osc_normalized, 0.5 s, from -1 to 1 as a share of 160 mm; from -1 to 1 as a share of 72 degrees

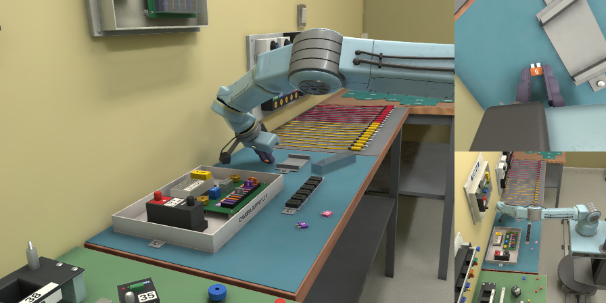R 675 -155 12, -21 -52 -83, -93 38 0, 17. Base. Camera 230 855 342, 47 -84 -27, -88 -47 -6

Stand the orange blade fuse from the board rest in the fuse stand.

[-0.078, 0.120, 0.198, 0.106, -0.017, 0.021, 1.00, 0.000, 0.000, 0.000]
